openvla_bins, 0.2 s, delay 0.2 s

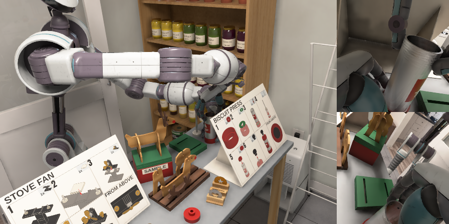R 200 19 1409, 6 88 48, -99 12 -9, 42, tips 21 26 153, 34 88 155, 9 89 154. L 213 125 1473, -39 90 -19, -80 -23 56, 33, tips 22 -21 153, 22 -93 155, 9 -56 79. Base. Camera 840, -8 -88 -47

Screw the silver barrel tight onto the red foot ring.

128 128 128 128 128 128 97 128 126 127 128 129 128 128 129 128 128 128 128 128 128 128 39 128 128 128 128 128 128 128 128 128 128 128 128
